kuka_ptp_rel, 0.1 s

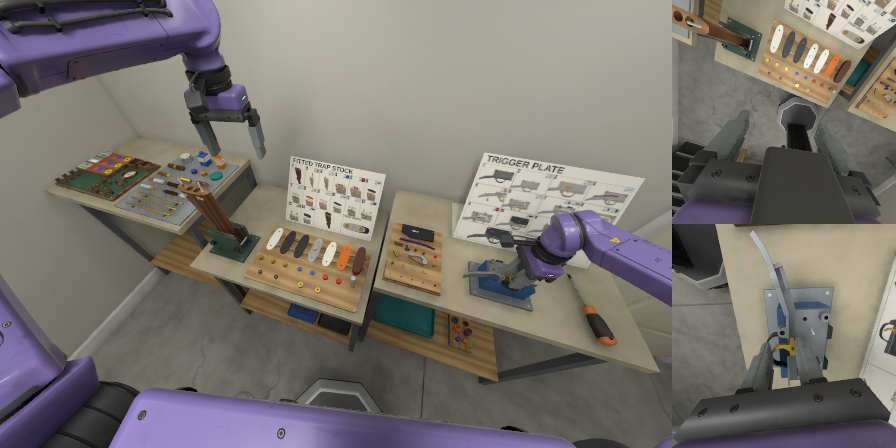R joints 132 77 32 101 71 86 -93, 457 -454 958, 0 0 -100, 100 -7 0, 33. L joints 151 25 28 76 0 -106 52, 545 263 1257, 0 0 -100, 0 -100 0, 94. Torso joints 817. Base. Camera 127 7 1529, 64 6 -77, 9 -100 0

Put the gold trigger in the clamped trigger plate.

R: GRIP(49.7)
L: PTP_REL {A1 0.05, A2 0.04, A3 -0.01, A4 0.06, A5 -0.02, A6 0.02, A7 0.00}
